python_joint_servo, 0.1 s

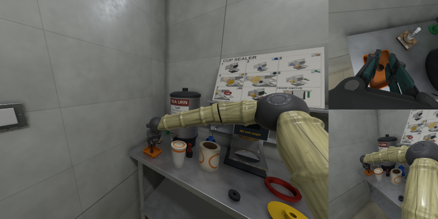R joints 124 9 63 92 94 46 55, 824 217 76, 51 30 -81, 51 -86 0, 23. Torso joints 395. Base. Camera 142 15 477, 96 16 -22, 16 -99 0
arm.servo_j([2.161, 0.155, 1.093, 1.599, 1.645, 0.797, 0.958])
arm.gripper.move(0.023)
torso.move(0.395)
base.move(0.000, 0.000, 0.000)

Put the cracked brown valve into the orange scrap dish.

arm.gripper.move(0.032)
